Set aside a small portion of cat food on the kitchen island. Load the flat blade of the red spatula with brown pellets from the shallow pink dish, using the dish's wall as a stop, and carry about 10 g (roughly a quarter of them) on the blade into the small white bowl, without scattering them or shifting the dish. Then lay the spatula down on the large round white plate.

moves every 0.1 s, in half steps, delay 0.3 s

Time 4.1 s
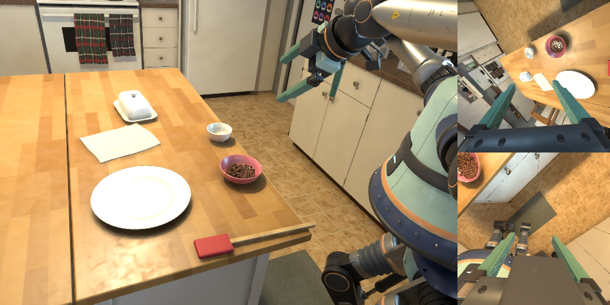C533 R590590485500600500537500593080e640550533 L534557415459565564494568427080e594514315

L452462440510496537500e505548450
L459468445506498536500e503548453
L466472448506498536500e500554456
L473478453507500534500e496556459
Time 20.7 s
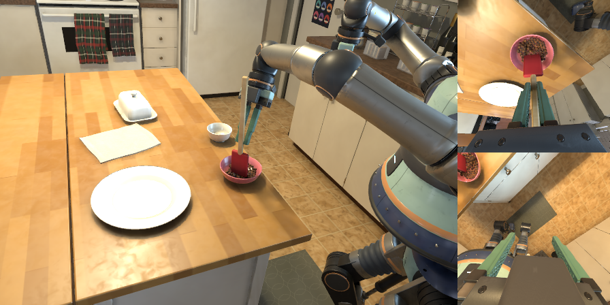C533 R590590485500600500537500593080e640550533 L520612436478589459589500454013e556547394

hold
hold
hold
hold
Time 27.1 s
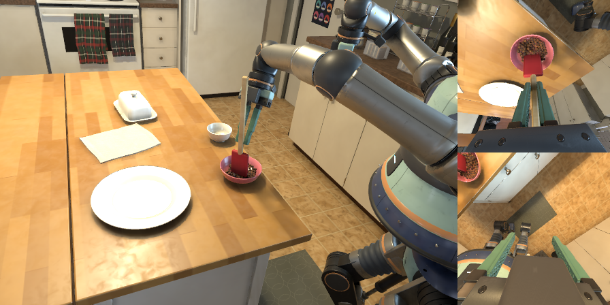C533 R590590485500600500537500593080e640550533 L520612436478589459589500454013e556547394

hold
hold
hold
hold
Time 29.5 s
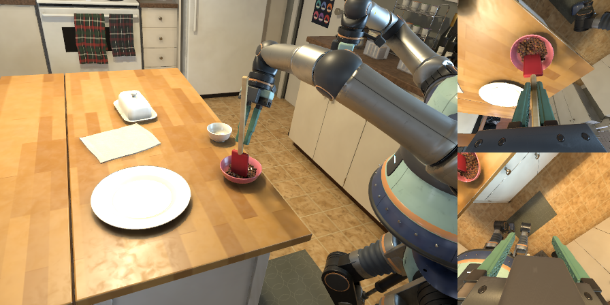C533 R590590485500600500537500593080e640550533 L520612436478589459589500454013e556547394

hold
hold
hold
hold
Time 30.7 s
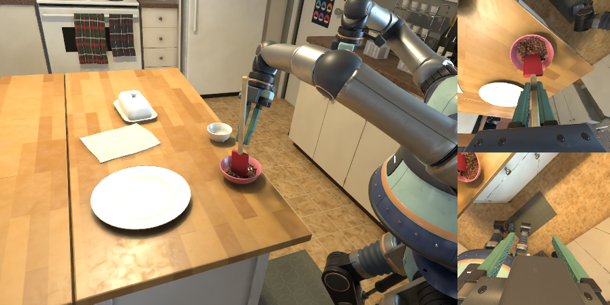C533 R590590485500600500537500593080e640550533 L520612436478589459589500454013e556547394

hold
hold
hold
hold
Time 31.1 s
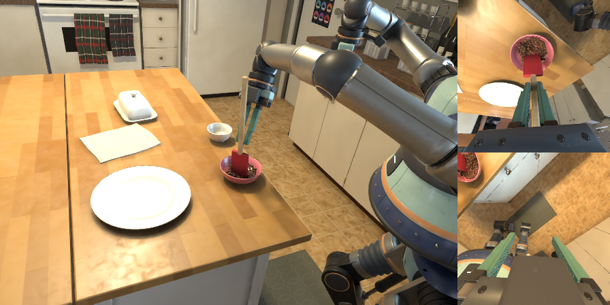C533 R590590485500600500537500593080e640550533 L520612436478589459589500454013e556547394

hold
hold
hold
hold
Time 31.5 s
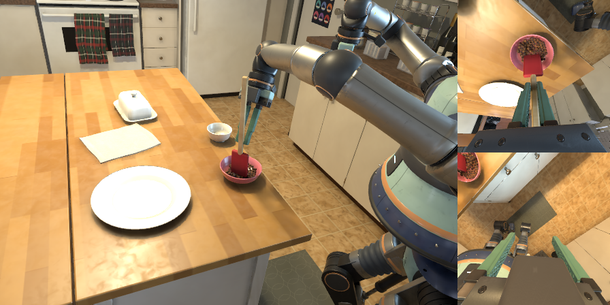C533 R590590485500600500537500593080e640550533 L520612436478589459589500454013e556547394

hold
hold
hold
hold
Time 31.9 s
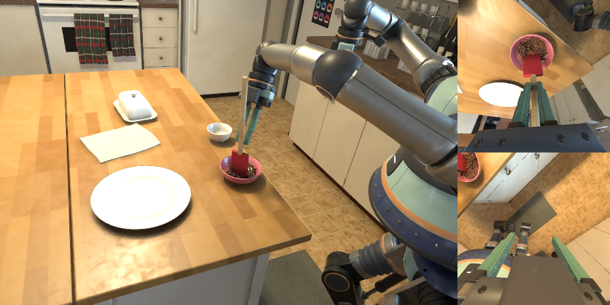C533 R590590485500600500537500593080e640550533 L520612436478589459589500454013e556547394

hold
hold
hold
hold
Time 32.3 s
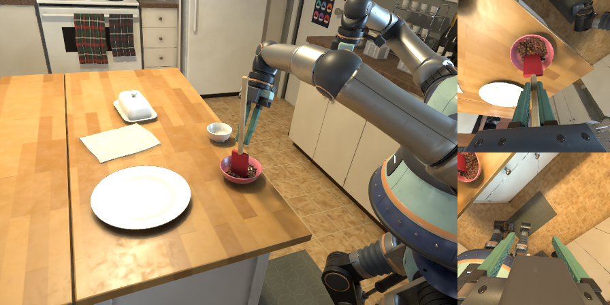C533 R590590485500600500537500593080e640550533 L520612436478589459589500454013e556547394

hold
hold
hold
hold
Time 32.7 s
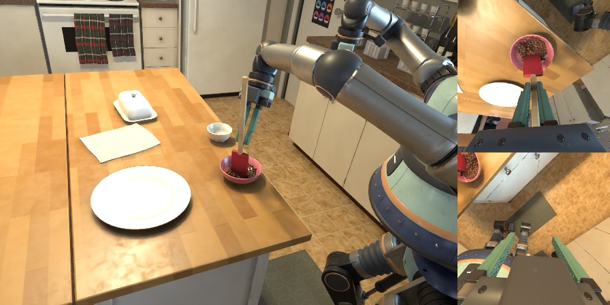C533 R590590485500600500537500593080e640550533 L520612436478589459589500454013e556547394

hold
hold
L500502500
L500504500
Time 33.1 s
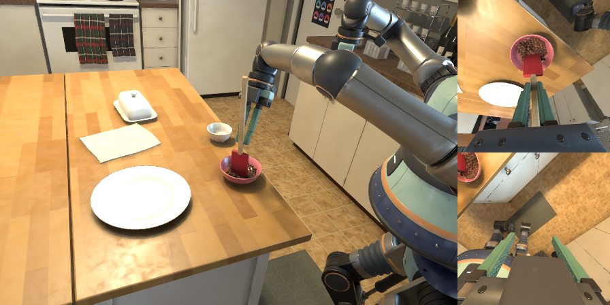C533 R590590485500600500537500593080e640550533 L520612436478589459589500454013e556547394

L500504500
L500504500
L500504500
L500500500
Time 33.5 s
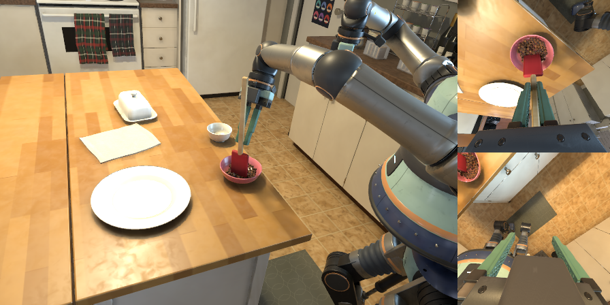C533 R590590485500600500537500593080e640550533 L520612436478589459589500454013e556547394

hold
hold
hold
hold
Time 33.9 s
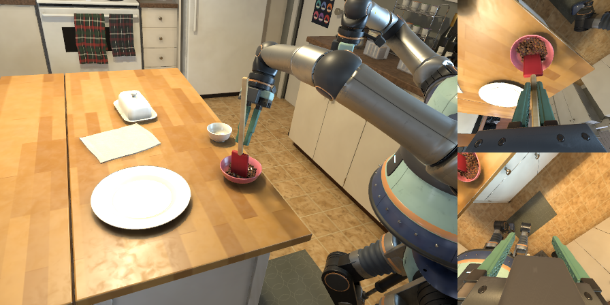C533 R590590485500600500537500593080e640550533 L520612436478589459589500454013e556548394

hold
hold
hold
hold
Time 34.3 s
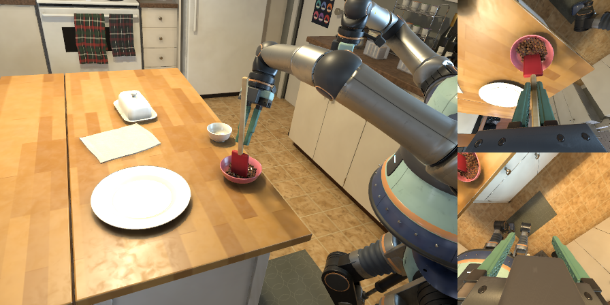C533 R590590485500600500537500593080e640550533 L520612436478589459589500454013e556547394

hold
hold
hold
hold
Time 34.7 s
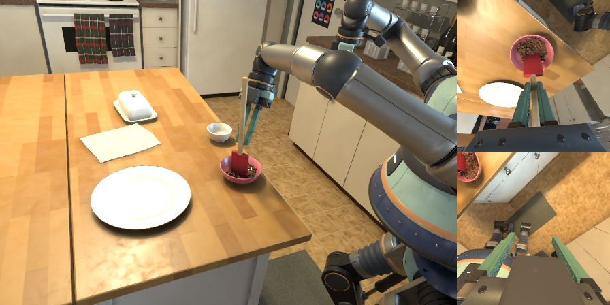C533 R590590485500600500537500593080e640550533 L520612436478589459589500454013e556547394

hold
hold
hold
hold
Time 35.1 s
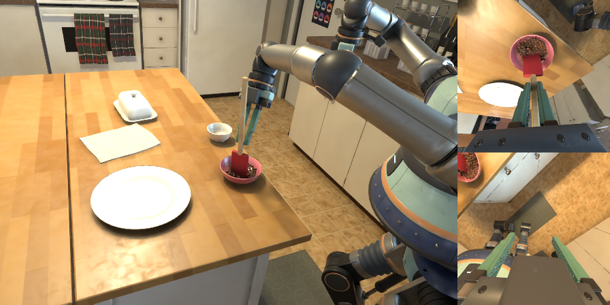C533 R590590485500600500537500593080e640550533 L520612436478589459589500454013e556547394

hold
hold
hold
hold
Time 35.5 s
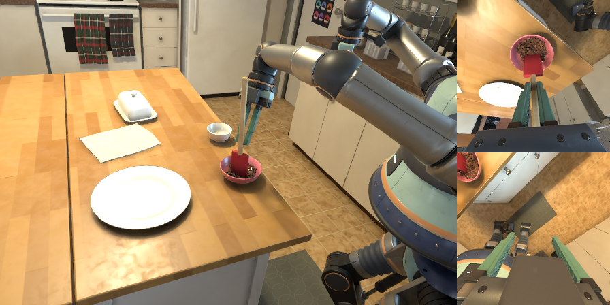C533 R590590485500600500537500593080e640550533 L520612436478589459589500454013e556547394

hold
hold
hold
hold
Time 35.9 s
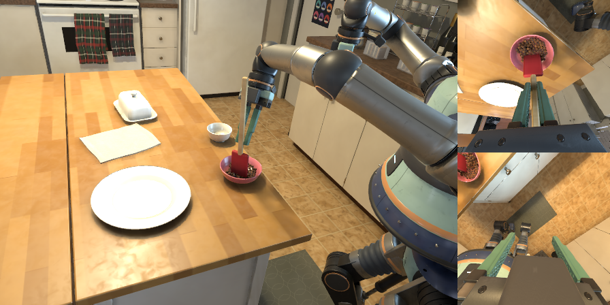C533 R590590485500600500537500593080e640550533 L520612436478589459589500454013e556547394

hold
hold
hold
hold
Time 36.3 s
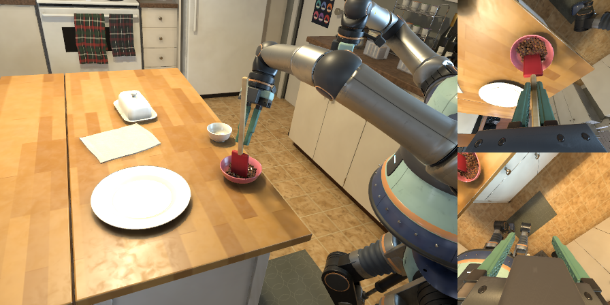C533 R590590485500600500537500593080e640550533 L520612436478589459589500454013e556547394

hold
hold
hold
hold
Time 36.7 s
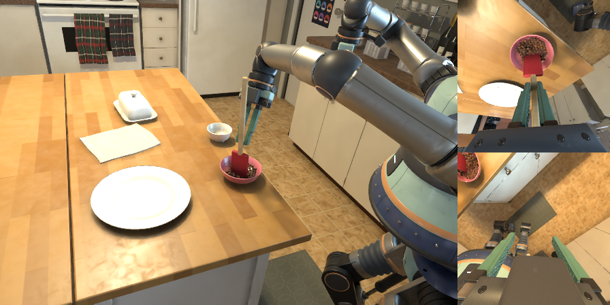C533 R590590485500600500537500593080e640550533 L520612436478589459589500454013e556547394

hold
hold
hold
hold
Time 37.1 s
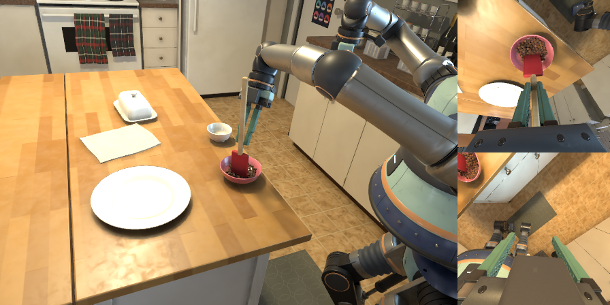C533 R590590485500600500537500593080e640550533 L520612436478589459589500454013e556547394

hold
hold
hold
hold
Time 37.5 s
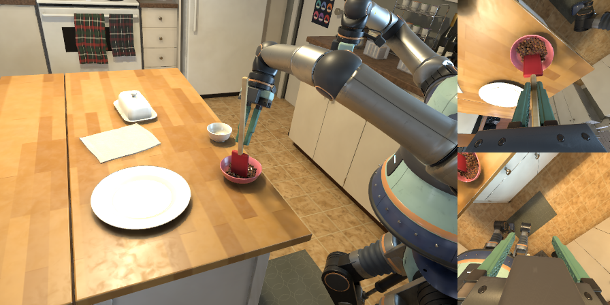C533 R590590485500600500537500593080e640550533 L520612436478589459589500454013e556547394

hold
hold
hold
hold
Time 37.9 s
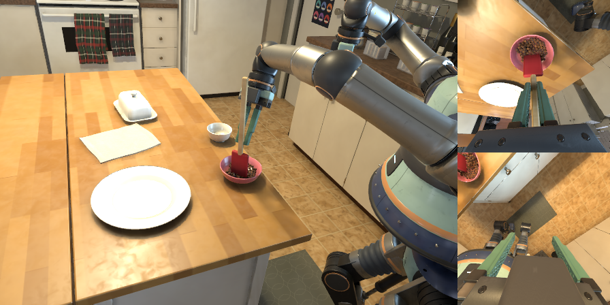C533 R590590485500600500537500593080e640550533 L520612436478589459589500454013e556547394

hold
hold
hold
hold
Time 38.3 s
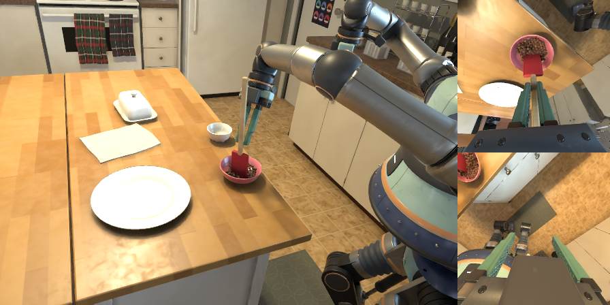C533 R590590485500600500537500593080e640550533 L520612436478589459589500454013e556547394

hold
hold
hold
hold
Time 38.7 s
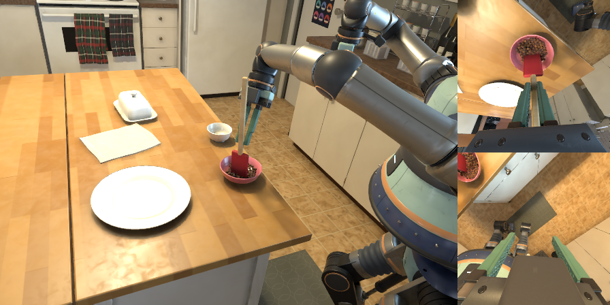C533 R590590485500600500537500593080e640550533 L520612436478589459589500454013e556547394

hold
hold
hold
hold
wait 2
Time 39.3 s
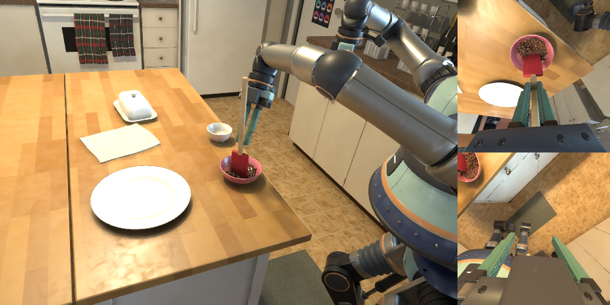C533 R590590485500600500537500593080e640550533 L520612436478589459589500454013e556547394

hold
hold
hold
hold
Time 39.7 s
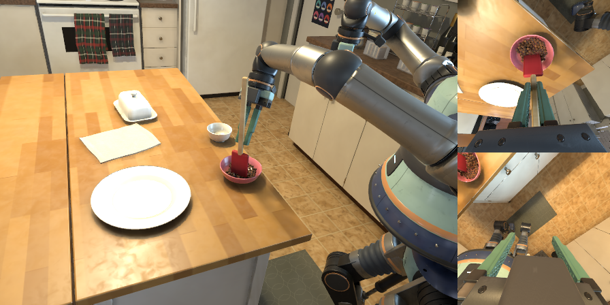C533 R590590485500600500537500593080e640550533 L520612436478589459589500454013e556547394

hold
hold
hold
hold
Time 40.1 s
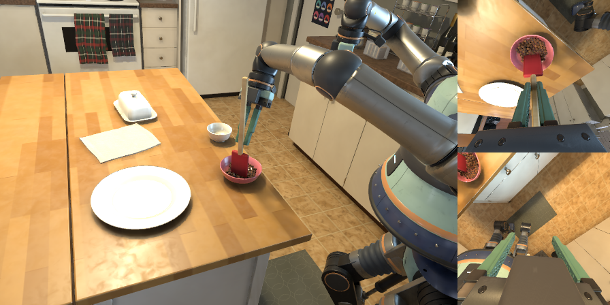C533 R590590485500600500537500593080e640550533 L520612436478589459589500454013e556547394

hold
hold
hold
hold
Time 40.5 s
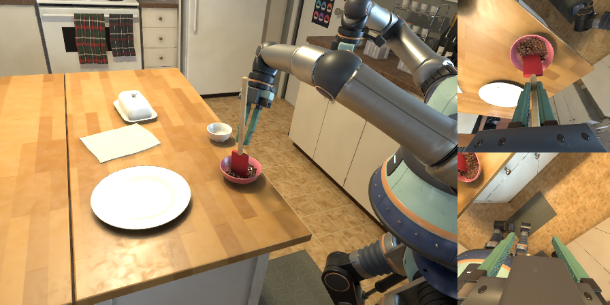C533 R590590485500600500537500593080e640550533 L520612436478589459589500454013e556547394

hold
L502500505
L505500509
L507502514
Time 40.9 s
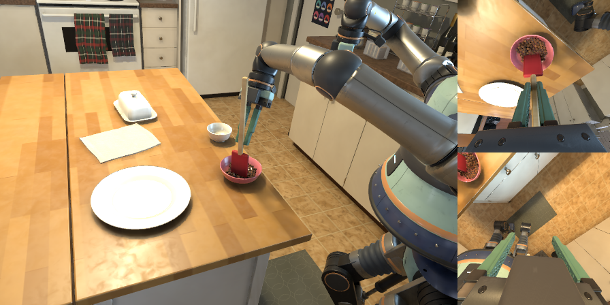C533 R590590485500600500537500593080e640550533 L520612436478589459589500454013e556547394

L508502517
L510500517
L510502517
L507502514503500499500
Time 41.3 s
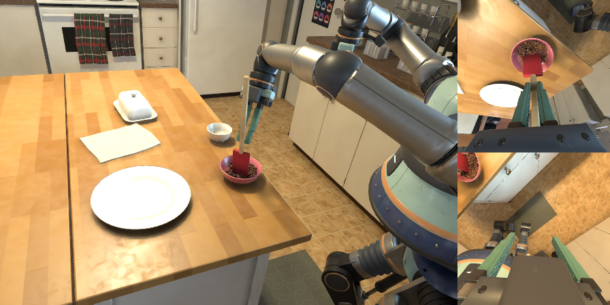C533 R590590485500600500537500593080e640550533 L521612438478588459589500454013e557548396

L503500508506500496500
L497500497517500490500
L491504485526500485500
L488506477531500483500
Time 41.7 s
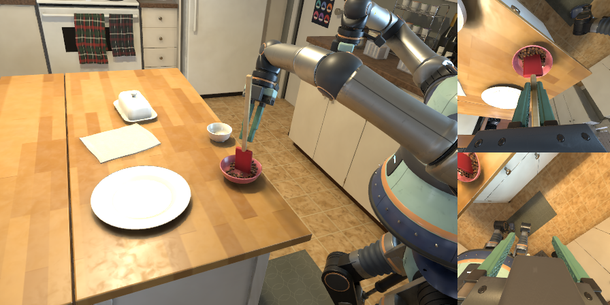C533 R590590485500600500537500593080e640550533 L523612441479589460589500454013e559549399

L489508475534500482500
L489510475534498482500
L487512475534498482500
L486516477534500482500
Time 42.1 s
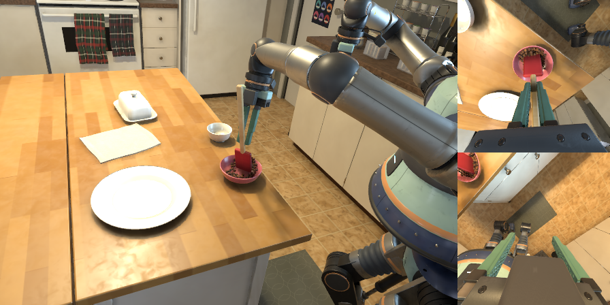C533 R590590485500600500537500593080e640550533 L521613438488597478588500453013e553547387

L488518477535500480500
L490520478535500480500
L489520480534500482500
L491522481534500482500
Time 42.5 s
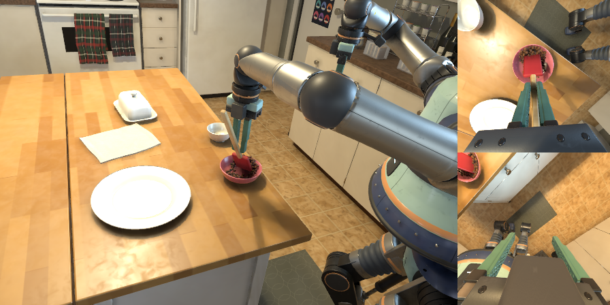C533 R590590485500600500537500593080e640550533 L519616433502600503589500454013e546549368

L492522483534500482500
L493526486534498482500
L493526486534498482500
L494528489534500482500
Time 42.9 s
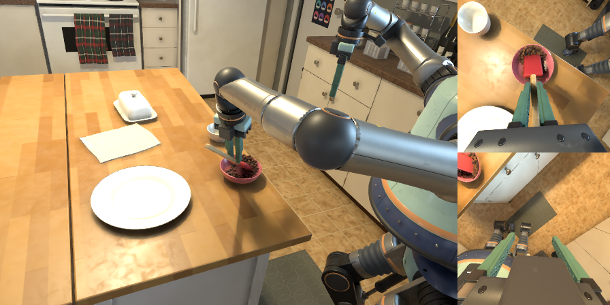C533 R590590485500600500537500593080e640550533 L516621429515595528588500453013e543557352

L493528490534500482500
L495524491531500483500e507544475
L497518492531500485500
L495512491531500485500
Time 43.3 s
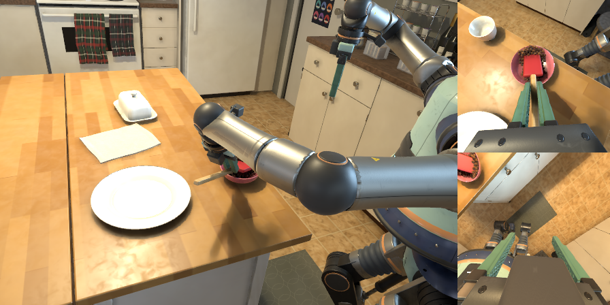C533 R590590485500600500537500593080e640550533 L515627426527581551589500453013e543569341

L494508489531498485500
L494506489526498485500
L497504492521500487500
L499504497511502494500
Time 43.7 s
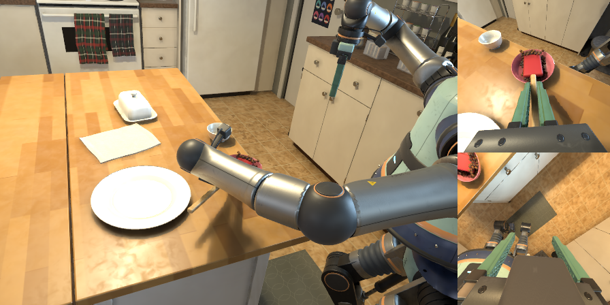C533 R590590485500600500537500593080e640550533 L514630424537561571589500454013e545581335

hold
L500502500
hold
hold
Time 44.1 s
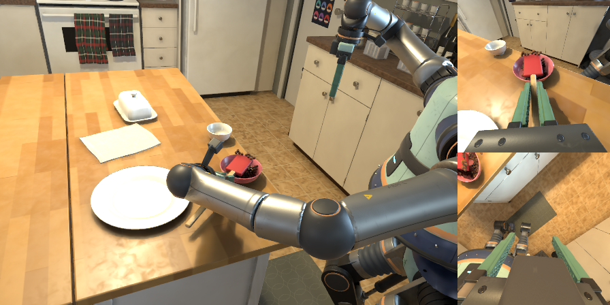C533 R590590485500600500537500593080e640550533 L513631423540551576588500453013e546586335

hold
hold
L500498500
L500494500
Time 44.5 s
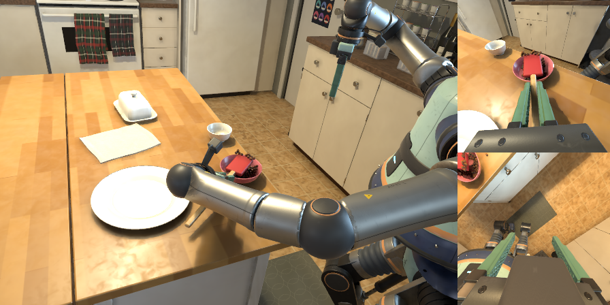C533 R590590485500600500537500593080e640550533 L513631423540551576588500453013e545585336

L497486501501498498500
L496478505503496499500
L495480515502492501500
L492484529500488500500
L490490544501482498500
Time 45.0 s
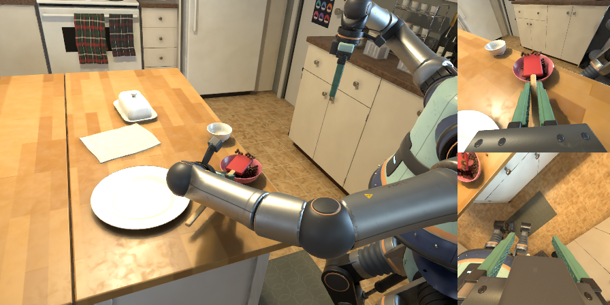C533 R590590485500600500537500593080e640550533 L513629423540551576589500454013e545585335

L489496554500480500500
L491498560500478500500
L490498563500476500500
L490500563499476502500
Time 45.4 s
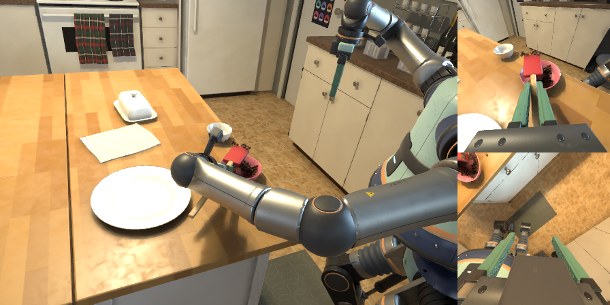C533 R590590485500600500537500593080e640550533 L511626429533550580592500462013e545584335

L491500566499476502500e491486526
L491500566500476500500
L492498564498476499500
L492500558498480499500
